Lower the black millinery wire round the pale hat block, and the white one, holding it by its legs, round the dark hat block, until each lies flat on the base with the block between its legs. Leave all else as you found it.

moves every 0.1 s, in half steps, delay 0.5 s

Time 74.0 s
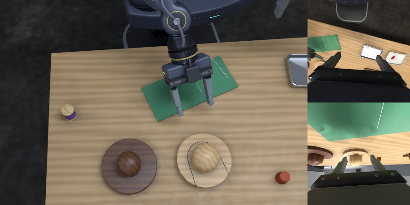C567 R533701335525571434593501537065e471615416 L592662380500600500597500523110e608611456

R500514576520492509500
R501510554514494507500
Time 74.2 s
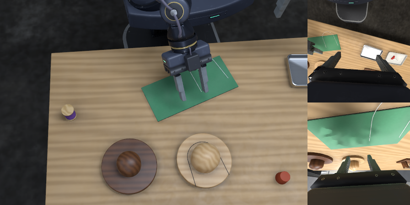C567 R533703348524579444591501541052e468613423 L592662380500600500597500523110e608611456

R501504528
R501502512
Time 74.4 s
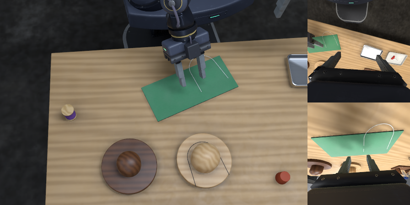C567 R533705357523583450590501543048e467613425 L592662380500600500597500523110e608611456

R500500504
hold
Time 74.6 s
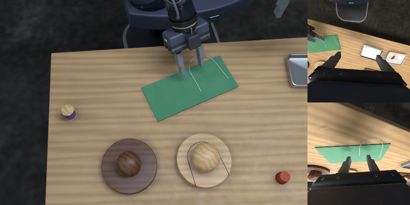C567 R533706366522588458588501547048e466612428 L592662380500600500597500523110e608611456

hold
R500512502
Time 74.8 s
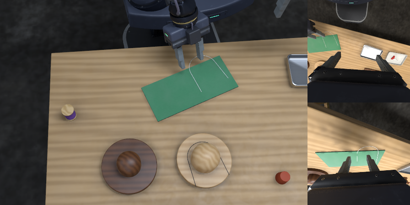C567 R533707370520590462588501548048e466612429 L592662380500600500597500523110e608611456

R500528502
R498532502
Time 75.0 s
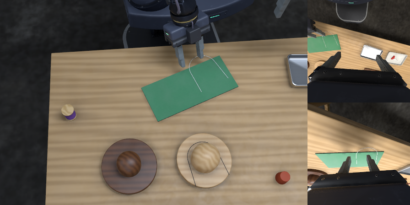C567 R533707371520590462588501548048e466612429 L592662380500600500597500523110e608611456

R498528504
R497518510
R495508514
